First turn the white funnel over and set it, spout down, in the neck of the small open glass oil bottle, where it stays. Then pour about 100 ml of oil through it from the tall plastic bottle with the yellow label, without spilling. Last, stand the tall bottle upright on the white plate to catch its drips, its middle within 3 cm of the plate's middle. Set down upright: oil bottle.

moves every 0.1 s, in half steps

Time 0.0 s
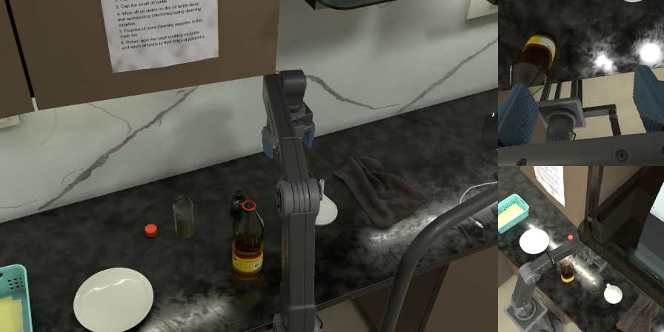C542 R531746536500600500591500540094

hold
R501504501502504504500
R503510503502512513500
R506518505502524524500
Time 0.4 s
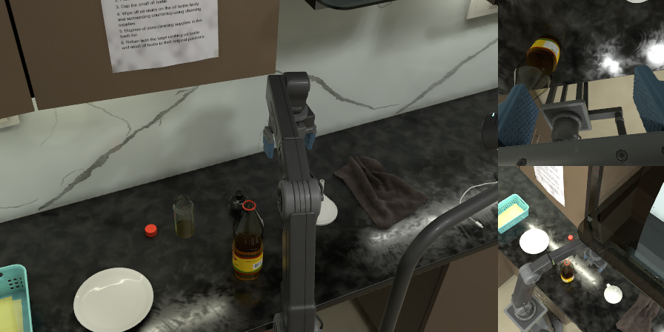C542 R532748537494600501594505535094

R509526511506534535500
R512534514505544542500
R515538514502552545500
R516538515499554548500
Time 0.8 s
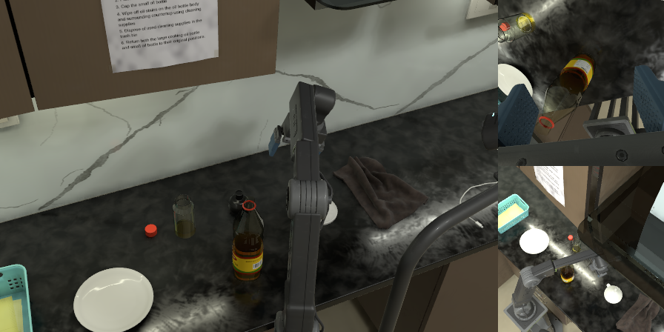C542 R534755539466594510594534504094

R518536516496556548500
R518536516491556549500
R519536515488554549500
R519536515488552549500
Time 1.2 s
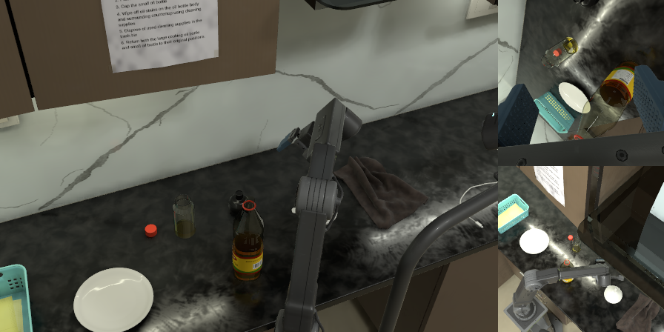C542 R537762542444580522575560471094

R519534515485552549500
R520534513484552550500
R522534515484550550500
R522534515484548550500
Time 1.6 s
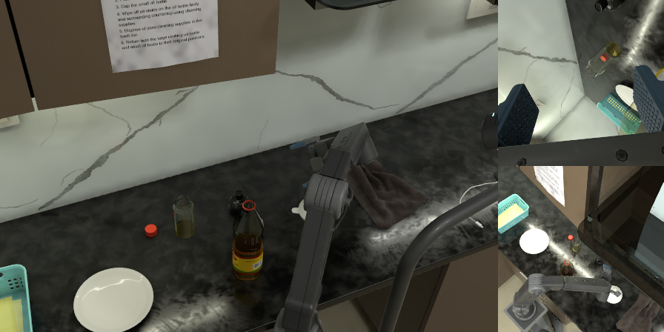C542 R542770546429558540527575440094

R522536515482548552500
R525534515481548553500
R528534514483546555500
R529534516484544556500
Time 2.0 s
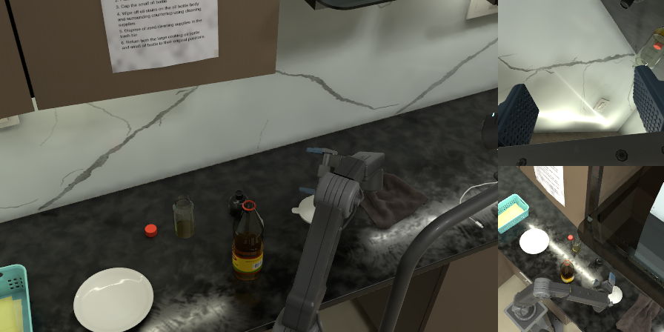C542 R547777549427535559476567430094

R530536514484544556500
R532538513487546556500
R533538514487546556500
R536540514490546556500
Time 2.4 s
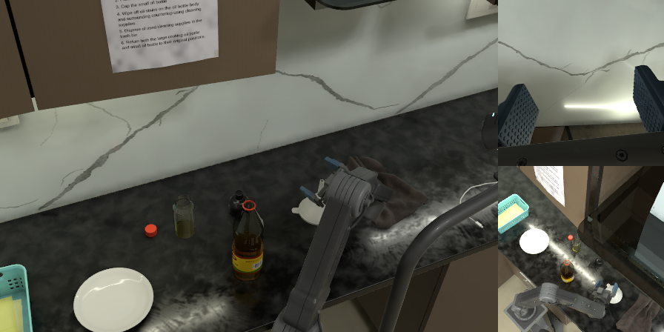C542 R554785552440515578432541440094

R537542510491546554500
R536540506492544550500
R531536504493538546500
R527532503494532536500
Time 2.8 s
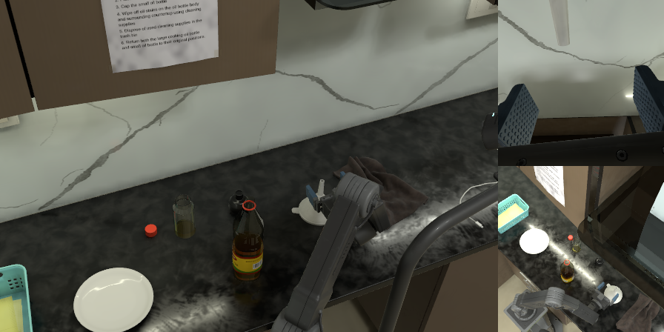C542 R561793553463502593408510463094

R521528500497526527500
R511518500498516517500
hold
R500500500
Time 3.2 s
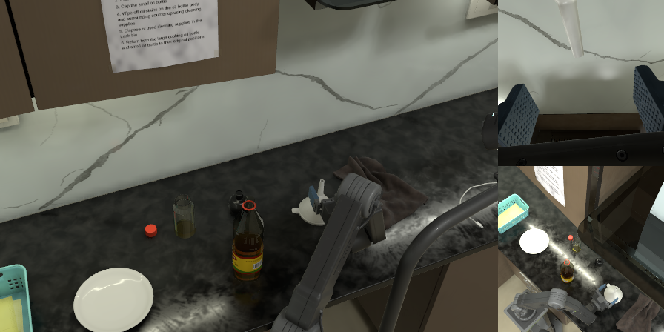C542 R563796553472500596404500472094

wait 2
R498508511
R493520523500500500481
R489532536
R488538540500500500461
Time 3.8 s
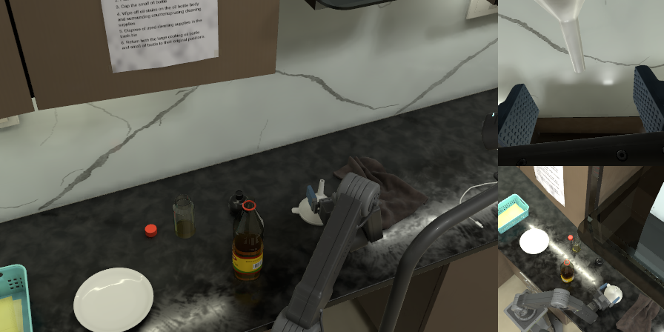C542 R562800557472500596404500472094

R489538539
R490536532500500500460
R493528523500500500461
R495522514
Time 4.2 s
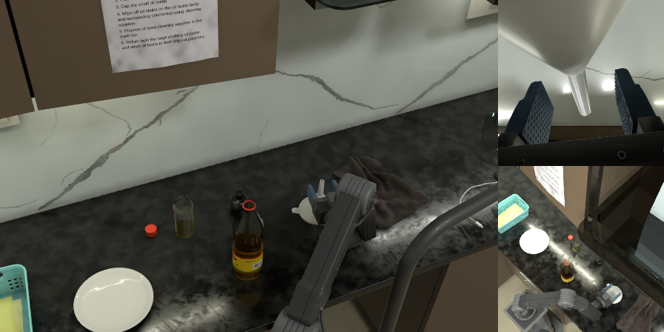C542 R560807564471500596404500471057

R499512507
hold
hold
R500500500500500500464
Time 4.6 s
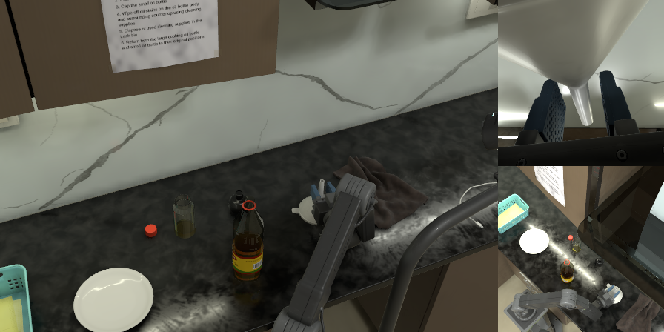C542 R560808565472500596404500472036

hold
hold
hold
hold
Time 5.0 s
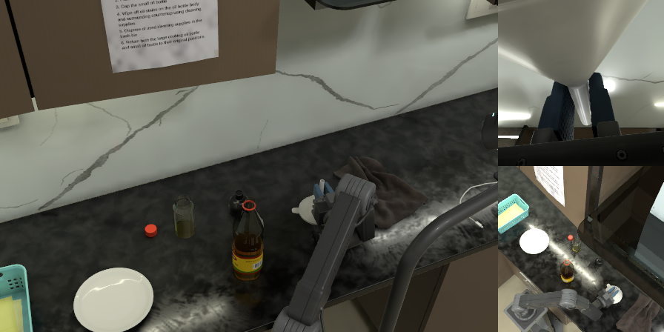C542 R560808565472499596404500472018

hold
R497482500500500497500
R489464500502496491500
R473454500510490477500
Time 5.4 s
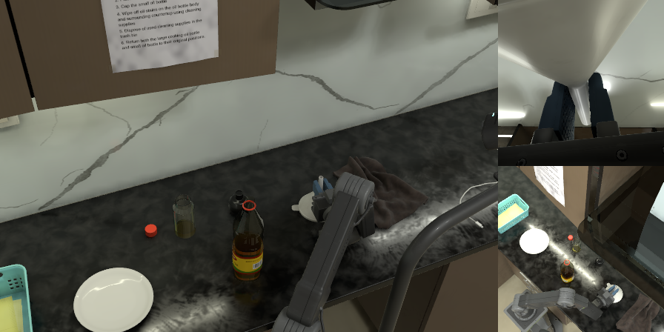C542 R559805565471500596404503471018

R457456499515482463500
R443460497523476451500
R433466496530472443500
R429474495534472442500
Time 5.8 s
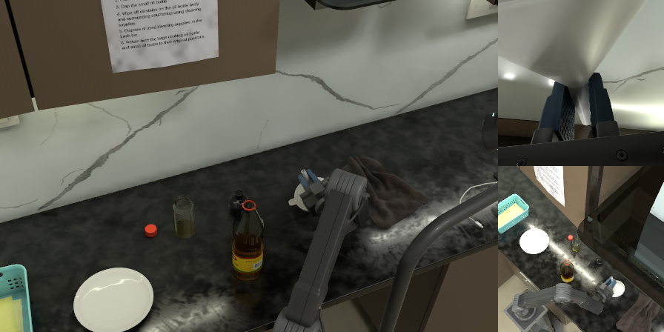C542 R546796565453497588420544459017

R430476493537472442500
R430478493540472444500
R430480493543472447500
R432482492544472449500
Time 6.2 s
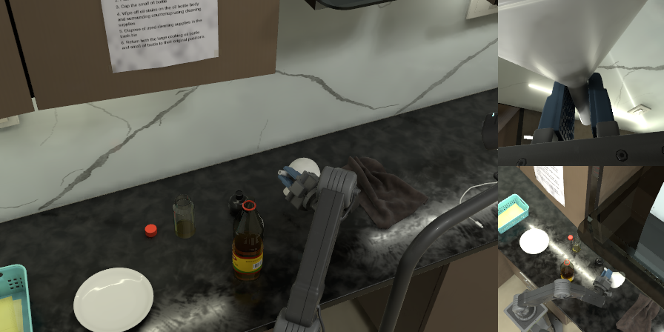C542 R532792563435495576453581465017

R433482490549472450500
R432482489550472451500
R432484489552472455500
R432486489555474458500
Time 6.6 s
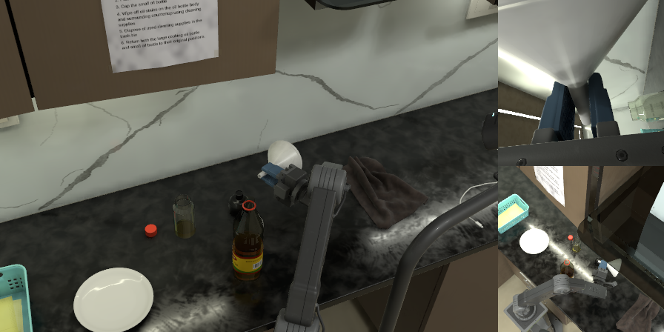C542 R517788561420495560489599493017

R433488487556474459500
R430486485556474462500
R428484483559474465500
R428486480562474468500
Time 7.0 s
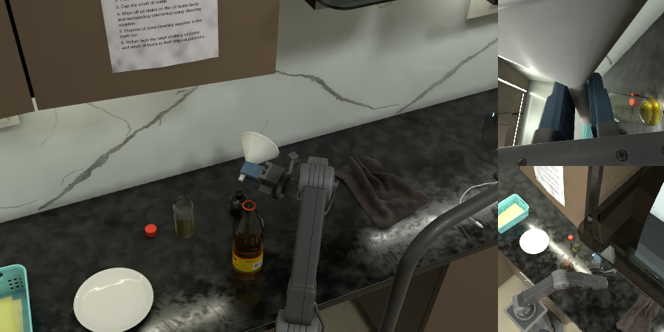C542 R503785558409496542513593535017

R427486479564476472500
R424486474564476475500
R421486471566474479500
R418488465567474480500
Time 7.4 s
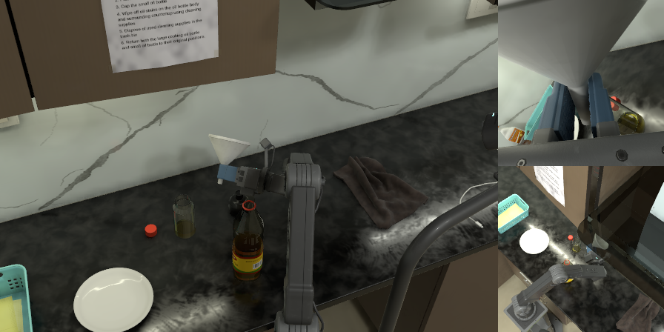C542 R489783553403498526517568571017

R415492463567476483500
R415492460567478489500
R418494460565478492500
R429500465558482493500
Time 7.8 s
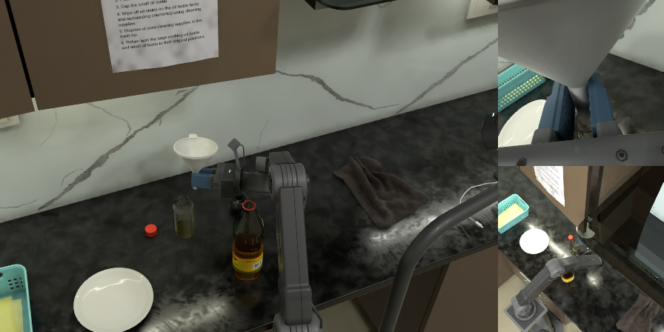C542 R469781544400499507506520598017

R443508470547486497500
R462518479531490499500
R478524488517494499500
R490518496507498498500
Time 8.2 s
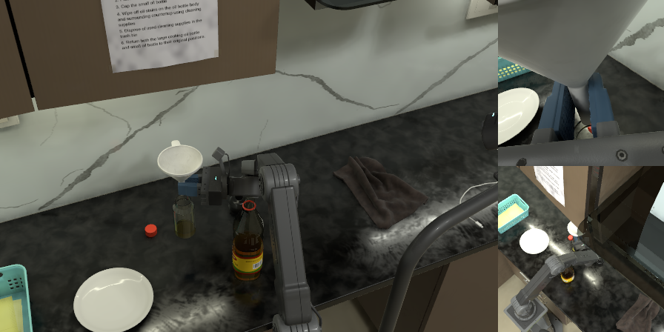C542 R462784541400500500500501600017

R497508500
hold
hold
hold
R500516500
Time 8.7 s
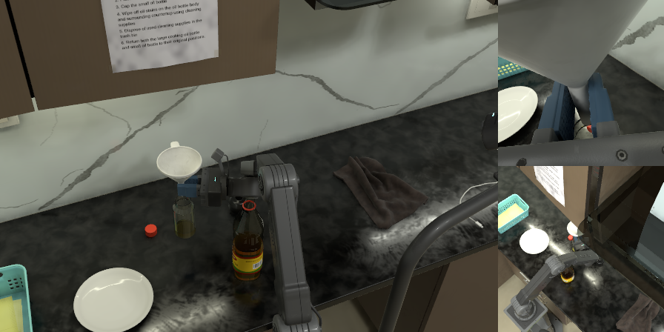C542 R462785541400500500500500600017

R500532500
R500538500
R500530500500500500540
R500518500500500500540
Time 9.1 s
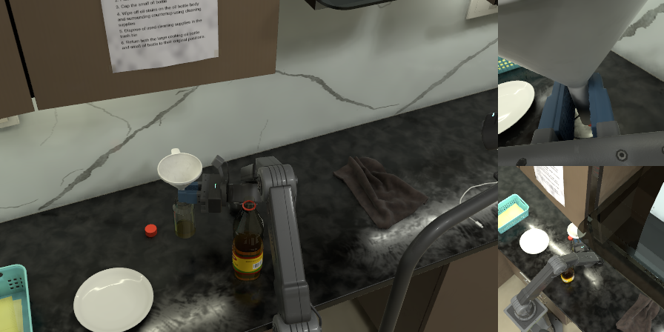C542 R462791541400500500500500600017

R500506500500500500540
R500502500500500500540
R500500500500500500540
R500500500500500500532
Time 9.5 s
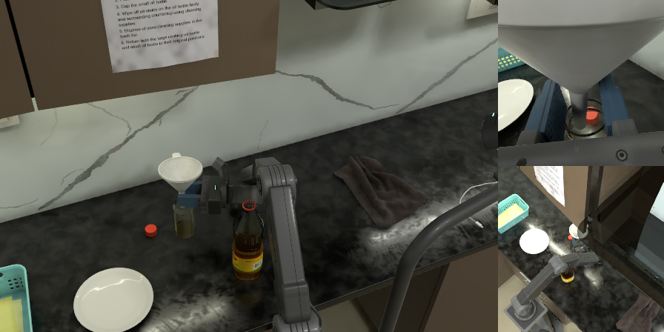C542 R462793541400500500500500600039

hold
hold
hold
hold
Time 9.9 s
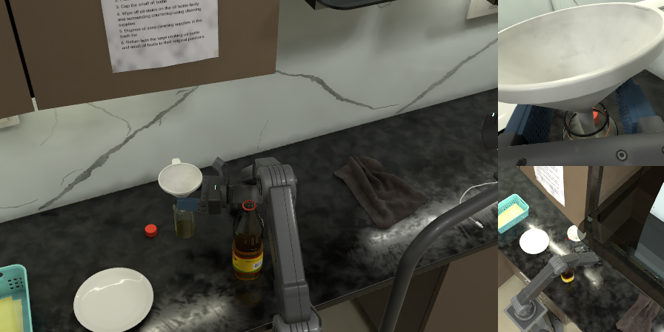C542 R462793541400500500500500600062

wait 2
R500508500
R500518500
R500522500
R501518499
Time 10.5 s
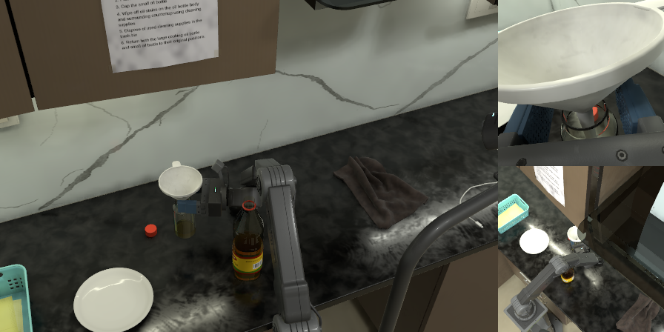C542 R462795541400500500500500600062

R503516500
R503514500500500500508
R503510500
R503508500
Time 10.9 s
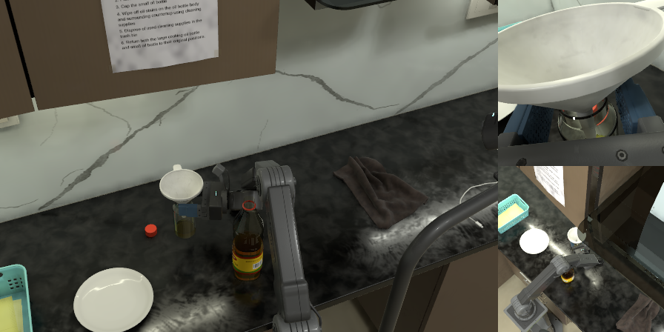C542 R462798540400500500500500600062

hold
R500504500
hold
hold
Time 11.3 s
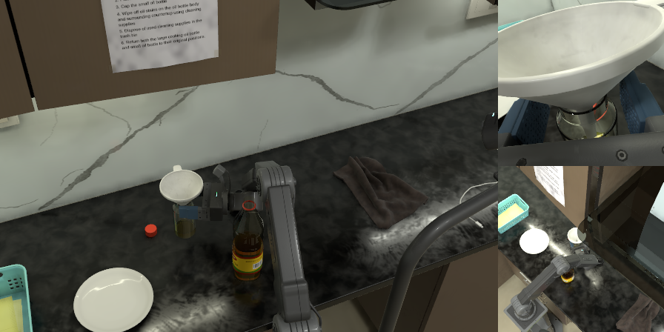C542 R462799540400500500500500600070

hold
hold
hold
R520500502
R544498502500500500524
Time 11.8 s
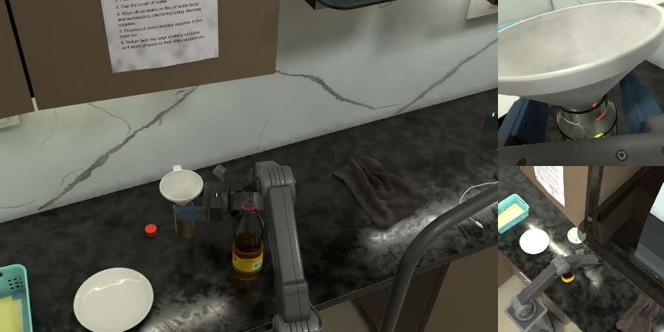C542 R464799541400500500500500600070

R575498501503498500500
R596498499504498498500
R613498495506496497500
R621496492506494497500
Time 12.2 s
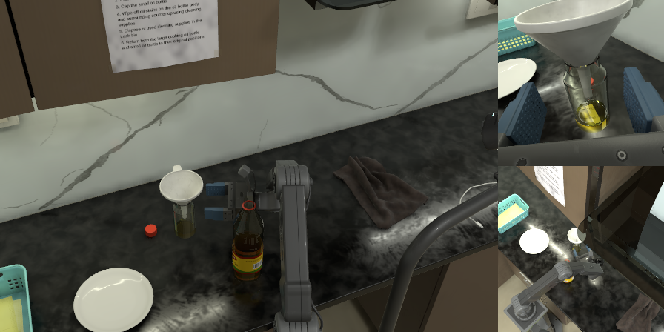C542 R482799540400501499499497600081

R625496487506494497500
R624494483507496495500
R618494472507496495500
R610494460506492497500
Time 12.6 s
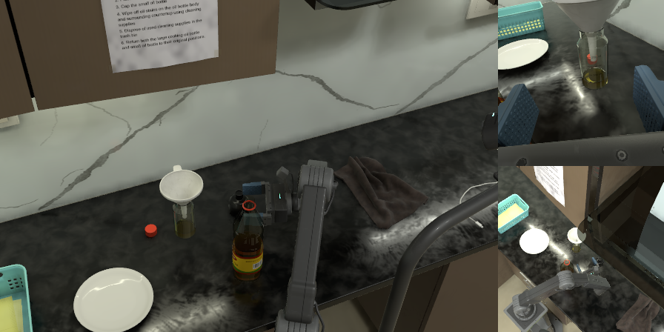C542 R508798536400504496495493600094

R591494439500490500500
R570494423494488500500
R550494413492490503500
R536494414490490505500
